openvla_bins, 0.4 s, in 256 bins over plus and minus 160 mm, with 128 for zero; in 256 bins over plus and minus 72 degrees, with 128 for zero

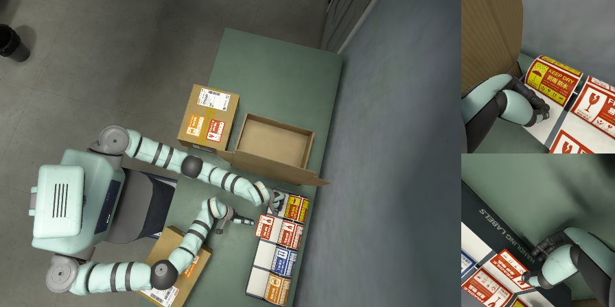R 87 291 1163, 96 29 1, -6 18 98, 30, tips 12 18 104, 18 60 105, 4 60 105. L 197 226 1139, 14 74 65, -69 54 -47, 0, tips 12 -33 104, 18 -40 105, 3 -41 105. Base. Camera 1270, -1 -20 -98

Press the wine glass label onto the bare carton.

128 129 127 128 128 128 94 128 128 128 128 128 128 128 128 128 128 128 127 128 128 128 0 128 128 128 128 128 128 128 128 128 128 128 128
